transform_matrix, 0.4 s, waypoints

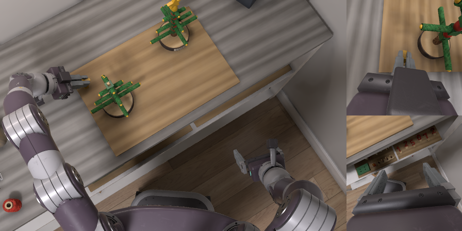R 332 -227 971, 56 21 -80, 35 -94 0, 94. L 541 327 876, 33 -64 -69, -89 -46 1, 10. Base. Camera 148 8 2163, 22 1 -97, 7 -100 1
right matrix: 0.752 0.349 0.559 0.332 0.282 -0.937 0.205 -0.227 0.595 0.003 -0.803 0.971; gripper: 0.094
left matrix: 0.330 -0.886 0.327 0.541 -0.611 -0.464 -0.641 0.327 0.719 0.012 -0.695 0.876; gripper: 0.010
base: 0.000 0.000 0.000

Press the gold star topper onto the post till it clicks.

right matrix: 0.752 0.349 0.559 0.332 0.282 -0.937 0.206 -0.227 0.596 0.003 -0.803 0.971
left matrix: 0.332 -0.886 0.325 0.539 -0.612 -0.464 -0.640 0.323 0.718 0.013 -0.696 0.908; gripper: 0.000
